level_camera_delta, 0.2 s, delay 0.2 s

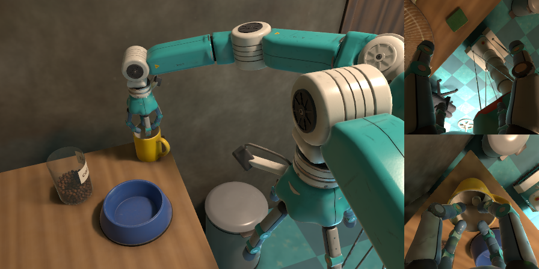R -166 731 850, 1 100 2, 33 2 -94, 28, tips 0 -21 123, 20 0 124, 0 21 123, -21 0 124. L 125 436 290, 0 100 0, -33 0 95, 126, tips 0 73 123, 73 0 123, 0 -73 123, -73 0 123. Camera 839, 0 67 75, 100 1 0

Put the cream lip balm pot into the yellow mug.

R512430494500500500523t500488500i512500500m500512501r488500500 L500500500500500500500
